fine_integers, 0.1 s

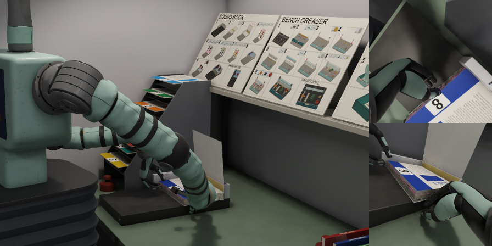R 549 -12 846, 3 58 -81, 89 35 29, 5, tips 13 30 105, 18 48 105, 3 48 105. L 529 150 902, 75 -13 -65, 64 -11 76, 12, tips 12 -27 104, 18 -51 105, 3 -51 105. Base. Camera -561 -1433 1507, 59 78 -20, 80 -60 0
54906,-1154,84574,-14447,-23304,-7740,496,1285,3037,10476,1760,4764,10494,324,4823,10504,52903,14978,90207,18252,15309,7138,1151,1243,-2688,10450,1780,-5069,10516,286,-5130,10542,0,0,0

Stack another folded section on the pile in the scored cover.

54924,-737,84672,-14414,-23311,-7716,1145,1296,3045,10477,1964,6026,10780,324,4860,10483,52649,14103,91252,18348,15244,7085,1149,1275,-2682,10458,1724,-5031,10529,243,-5120,10544,10,4,1
